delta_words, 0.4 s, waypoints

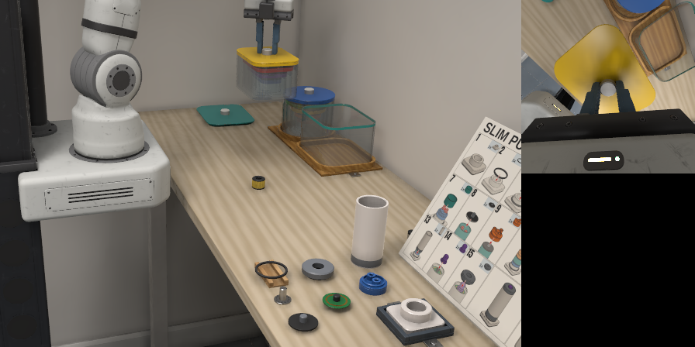R 30 399 1733, 0 100 0, 98 0 -18, 24. Base. Camera 671, 1 38 92, 100 -4 0

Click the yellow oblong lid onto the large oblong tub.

R right 151 down 17 near 7 close 24 B500500500
